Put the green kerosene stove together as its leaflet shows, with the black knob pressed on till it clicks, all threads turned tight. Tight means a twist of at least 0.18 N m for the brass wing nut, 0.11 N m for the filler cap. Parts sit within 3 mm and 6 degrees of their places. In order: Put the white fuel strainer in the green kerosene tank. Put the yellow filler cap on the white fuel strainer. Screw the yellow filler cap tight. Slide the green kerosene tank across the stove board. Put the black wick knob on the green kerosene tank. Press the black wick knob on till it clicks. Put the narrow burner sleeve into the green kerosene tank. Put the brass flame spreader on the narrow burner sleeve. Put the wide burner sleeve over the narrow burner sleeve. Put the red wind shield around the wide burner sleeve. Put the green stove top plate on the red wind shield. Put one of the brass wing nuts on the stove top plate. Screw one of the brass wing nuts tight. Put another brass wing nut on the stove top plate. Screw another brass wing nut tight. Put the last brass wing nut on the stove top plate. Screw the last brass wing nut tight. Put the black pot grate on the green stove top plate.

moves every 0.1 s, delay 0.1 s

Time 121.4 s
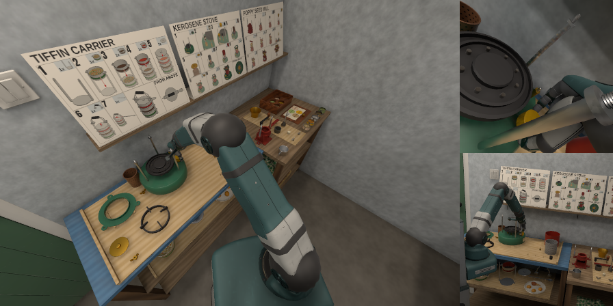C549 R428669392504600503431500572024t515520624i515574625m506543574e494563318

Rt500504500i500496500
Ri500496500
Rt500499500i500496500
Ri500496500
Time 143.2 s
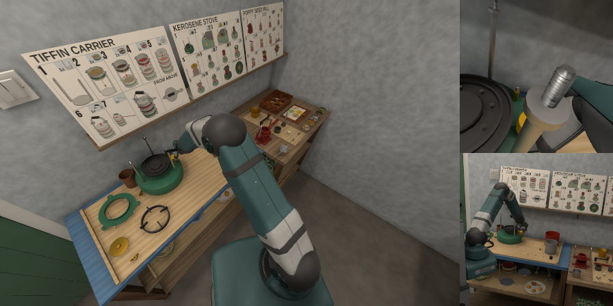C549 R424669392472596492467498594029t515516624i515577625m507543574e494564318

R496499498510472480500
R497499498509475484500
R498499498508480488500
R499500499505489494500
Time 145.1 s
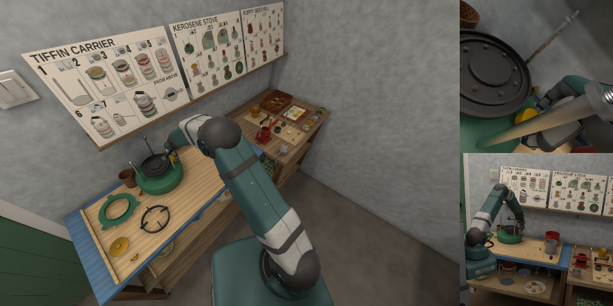C549 R423669392504600504429500570017t515523624i516567625m507544571e492565318

Rt500509498i501492498m500500497
Ri501491498m500500497
Rm500500497
R500499500499501501500t501510498m500500497
R500499500496509505500i501490498m500500497
R500499500492518510500m500500497
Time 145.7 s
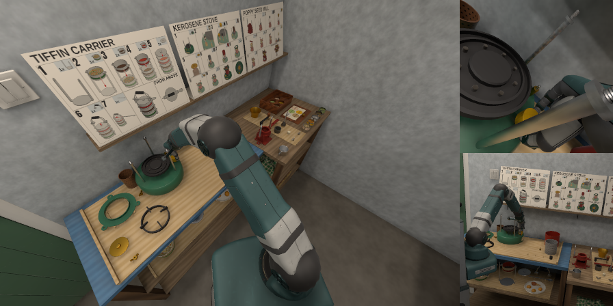C549 R423669392503600503430500572017t515523624i515567625m507544567e492565318

R500499500490524514500t502511498i501489497m500500497
R501500500490526517500t504513498i501487497m500501498
R503500500492525518500t507515497i502486496
R504501500493524519500t508517496i502485495m500501499
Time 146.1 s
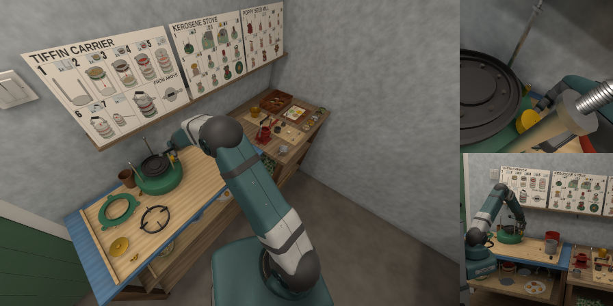C549 R423669391480598492458500591016t510523624i515566625m507544563e494564318

R504501501494522519500t508517496
R504501500495518517500t506517496i502485496
R502500500498511511500t507517496
Rt503511497
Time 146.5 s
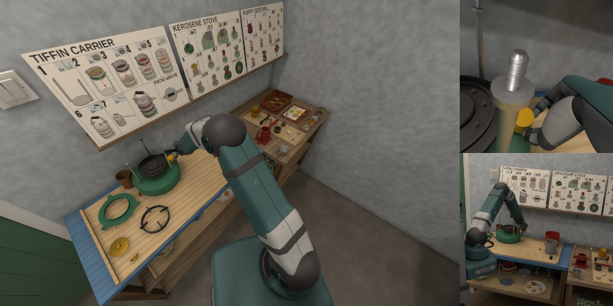C549 R423670391455589493486500599000t516535622i516557623m507545563e495563318

Rt500506499i501493498
Rt499503500
Rt500504499
Rt500497501i500502501m500500502
Rt499485503i499515503m499499507
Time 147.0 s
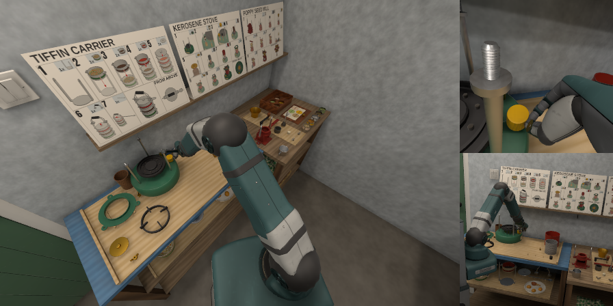C549 R423669391453588494487500599000t516540621i517552622m507545563e495563318

Rt499477503i498524503m499500507
Rt499480502i498522502m500499509
hold
hold
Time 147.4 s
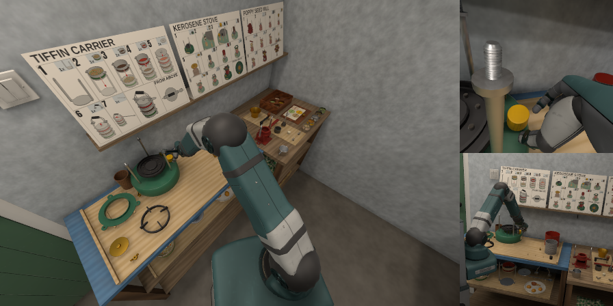C549 R423669391453588494487500599027t515518624i515576625m506543573e495563318

Ri500501500
hold
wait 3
R494500500502492493500
R488499500504484486500
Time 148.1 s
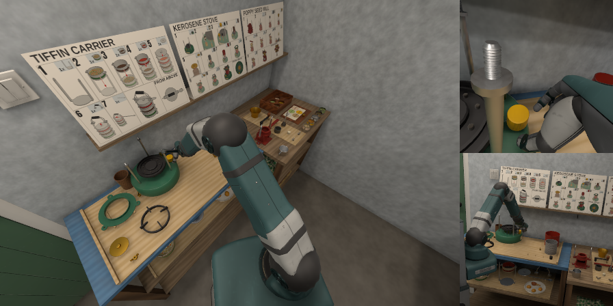C549 R423669391454589494486500599029t515516624i515577625m507543574e494563318

R484499500506478482500
R484499500507475480500
R487499499508474481500
R491499498509474483500
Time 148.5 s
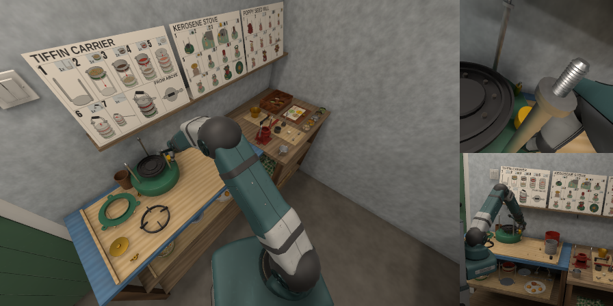C549 R418669391482598492454499589029t515516624i515577625m507543574e491567318

R495500498509478486500
R498499499507483490500
R499500499504490494500
hold
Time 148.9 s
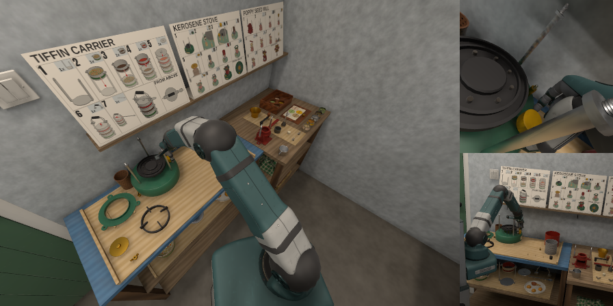C549 R417669391502600501430500572029t515516624i515577625m507543574e489568318

hold
hold
Rt500506500i500495500
hold
Ri500495500
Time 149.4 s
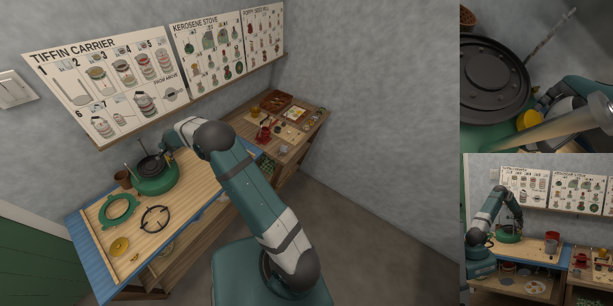C549 R417670391502600501429501571025t515519624i515575625m507543574e489568318

Rt500504500i500495500
Rt500499500i500495500
Ri500495500
Ri500495500
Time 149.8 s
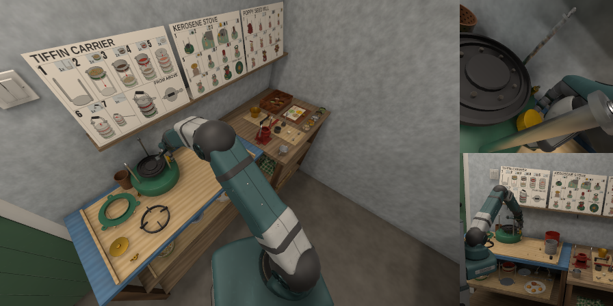C549 R417669391502600501429501571021t515520625i515569625m507543574e489568318

Rt500503499i500497499
Rt501509498i501493498m500500498
Rm500500497
Rm500500497
Rt500508499i501492498m500500497
Rm500500497
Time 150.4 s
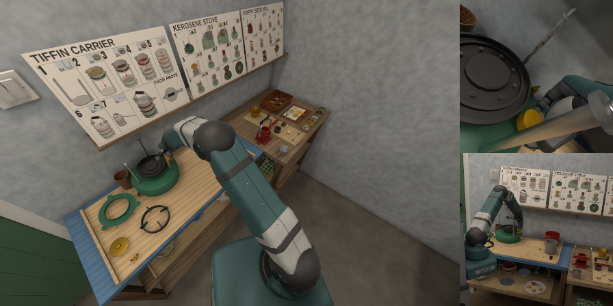C549 R417670391502600501429501571018t515522624i515567625m507544571e489568318

Rm500500497
Rt501509499m500500497
R501499500498505503500i502491498m500500497
R501499501494514508500m500500497
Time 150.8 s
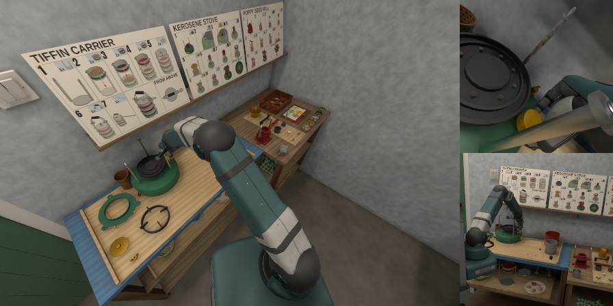C549 R417670391501600500431500573018t515522624i515567625m507544567e489568318

R502499501491522513500t501510498i501490498m500500497
R503499501490525516500t503511498
R504500501491525518500t505513498i501488497m500501498
R505500501493525520500t506511498i501490497
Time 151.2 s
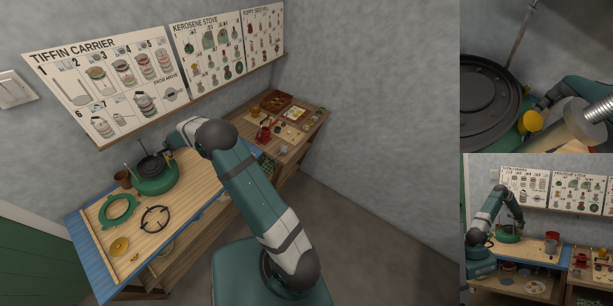C549 R417669391478597490459500591018t512523624i515567625m507544564e491567318

R506501500494523520500t506513498i501488497
R505501500495520519500t507514497i501487496
R504501501496514514500t508516496i502485495
Ri502485495
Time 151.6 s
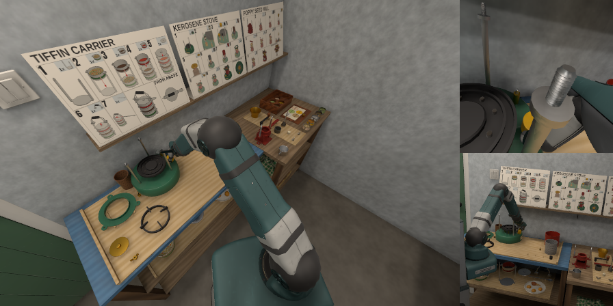C549 R417669391451587493486500599017t513523624i516566625m507545563e492565318

R503500501
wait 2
Rt503508499i501493498
Rt499500500i500499500
Rt500498500i500502500
Rt500496500i500504500
Rt501493500i500509500m500499503
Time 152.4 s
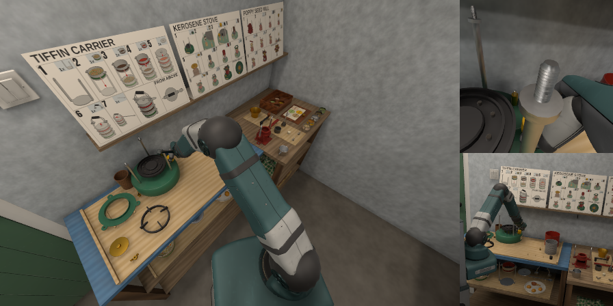C549 R417670391450586493487500599020t513521624i516568625m507545563e492565318

Rt501493500i499509500m500500506
Rt501497500i499506500m500498507
Rt501500500m499500506
Rm499500505
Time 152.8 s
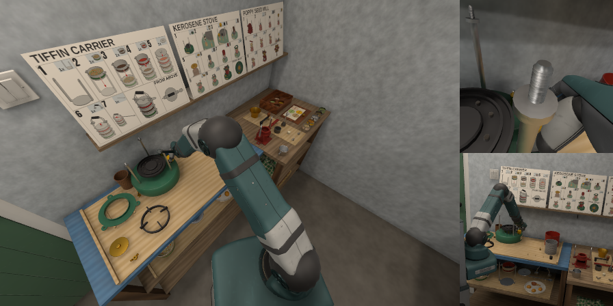C549 R418669391450586493487500599030t514515624i515577625m507543569e493565318

hold
Rm500500503
hold
hold
R500499501502493493500
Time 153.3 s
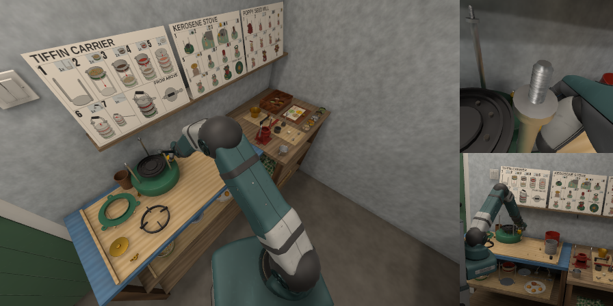C549 R418669391450586493487500599029t515516624i515577625m506543574e492565318

R500498501505485485500
R499498501507479481500
R497499500507476479500
R496499500509474479500
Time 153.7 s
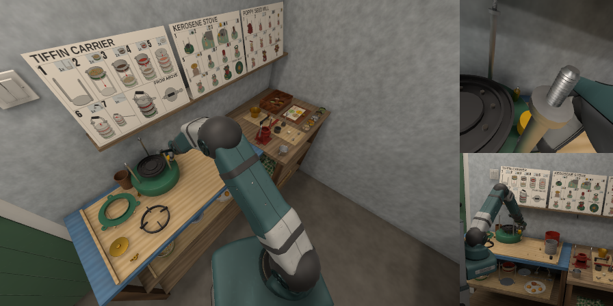C549 R418669391471595492465498594029t515516624i515577625m506543574e492566318

R496499499510474482500
R497499498509477485500
R498499499507482489500
R499500499504489494500
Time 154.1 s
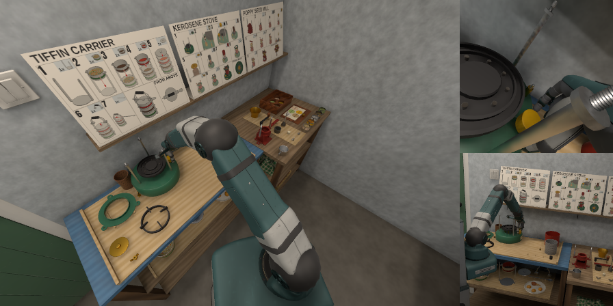C549 R418669391498600499434499576029t515516624i515577625m506543574e490568318

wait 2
R500500500500500500500
hold
Rt501505500i500496500
hold
